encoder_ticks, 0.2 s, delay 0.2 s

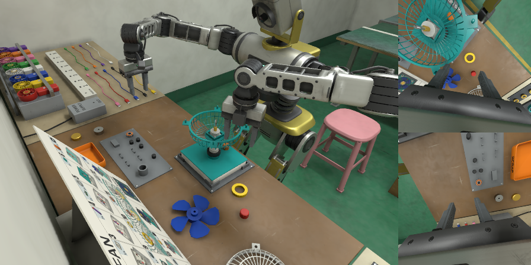R joints 100 56 -87 98 -82 101 -47, 449 -277 197, 0 0 -100, 100 1 0, 45. L joints 125 46 -110 121 -67 83 96, 354 163 203, 0 -1 -100, -45 89 -1, 67. Torso joints 341. Base. Camera 845 585 718, -49 -61 -62, -79 61 2
3191,2683,1060,3166,1112,3194,1514,45,3470,2577,797,3423,1291,2998,3138,67,341,0,0,2048

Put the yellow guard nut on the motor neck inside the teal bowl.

3191,2683,1060,3166,1112,3194,1514,45,3456,2635,709,3449,1220,2950,3465,67,341,0,0,2048
